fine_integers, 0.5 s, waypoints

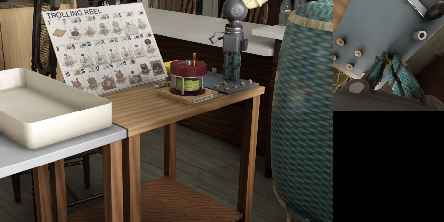R 580 -338 30, 0 0 -100, 30 -95 0, 16. Camera -363 1101 473, 62 -71 -33, -75 -66 1
57956,-33830,2966,31041,4764,50,1573

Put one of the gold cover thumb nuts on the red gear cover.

58855,-30391,7441,29018,12018,132,935
